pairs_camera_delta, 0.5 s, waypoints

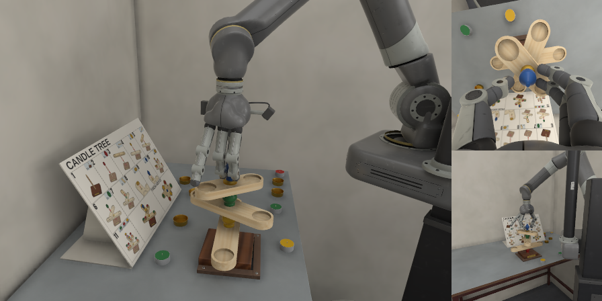R 2 37 756, -3 94 35, -29 32 -90, 42, tips 0 -37 175, 30 28 177, 0 28 177, -30 123 159. Base. Camera 544, 3 -94 -34

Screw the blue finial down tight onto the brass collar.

position x=+1 y=+4 z=-10 rotation rx=+1.8 ry=-57.0 rz=-21.0 grip=-1 thumb thumb_x=+0 thumb_y=+4 thumb_z=+1 index index_x=+0 index_y=+3 index_z=+1 middle middle_x=+0 middle_y=+3 middle_z=+1 ring ring_x=+0 ring_y=+2 ring_z=-2 | base forward=+0 left=+0 turn_left=+0.0
